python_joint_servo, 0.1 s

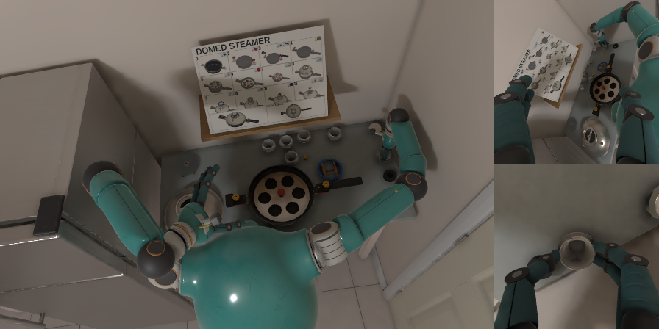R joints 59 84 -50 63 -87 84 -157, 470 -600 895, 0 -1 -100, 86 -51 0, 44, tips 0 -31 145, 12 30 146, -12 31 146. L joints 158 49 -23 118 -68 109 -48, 103 10 1434, 70 -55 -45, -67 -29 -68, 126, tips 0 75 145, 12 -74 147, -12 -74 147. Torso joints 465. Base. Camera -279 -93 2178, 53 5 -85, -11 -99 -12
right.servo_j([1.028, 1.461, -0.875, 1.091, -1.522, 1.458, -2.736])
right.gripper.move(0.044)
right.move_thumb(0.000, -0.031, 0.145)
right.move_index(0.012, 0.030, 0.146)
right.move_middle(-0.012, 0.031, 0.146)
left.servo_j([2.762, 0.852, -0.408, 2.064, -1.183, 1.902, -0.830])
left.gripper.move(0.126)
left.move_thumb(0.000, 0.075, 0.145)
left.move_index(0.012, -0.074, 0.147)
left.move_middle(-0.012, -0.074, 0.147)
torso.move(0.465)
base.move(0.000, 0.000, 0.000)

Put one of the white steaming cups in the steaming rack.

right.servo_j([1.031, 1.517, -0.858, 1.252, -1.507, 1.483, -2.674])
right.gripper.move(0.030)
right.move_thumb(0.000, -0.019, 0.142)
right.move_index(0.012, 0.022, 0.145)
right.move_middle(-0.012, 0.022, 0.144)
